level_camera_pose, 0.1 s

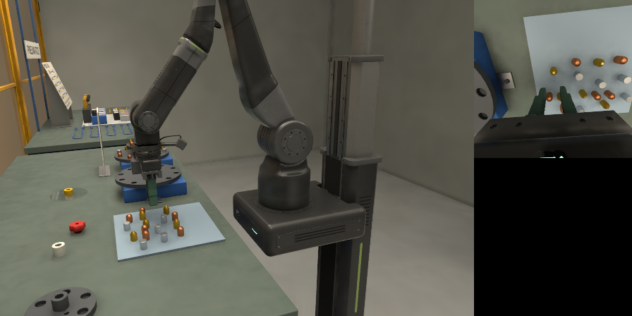R -232 362 897, 0 100 0, 34 0 -94, 26. Base. Camera 417, -1 27 96, 100 2 0
R442591474500600500534500406026 B500500500

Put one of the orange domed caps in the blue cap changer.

R442590474500600500538500407026
